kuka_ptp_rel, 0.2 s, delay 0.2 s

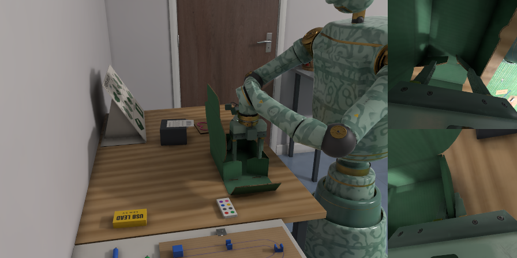R joints 57 32 -79 113 53 -103 111, 488 -112 26, 55 -2 -83, -3 -100 0, 13. L joints 62 20 -58 95 107 -136 19, 485 96 83, 1 -1 -100, -100 3 -1, 75. Torso joints 306. Base. Camera 844 1051 595, -17 -91 -38, -98 20 -3

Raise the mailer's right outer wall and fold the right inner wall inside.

R: PTP_REL {A1 0.20, A2 0.10, A3 0.38, A4 0.73, A5 0.79, A6 -0.99, A7 0.27}
R: GRIP(9.7)
L: PTP_REL {A1 0.02, A2 0.04, A3 -0.02, A4 0.10, A5 0.06, A6 -0.03, A7 0.09}
L: GRIP(76.2)
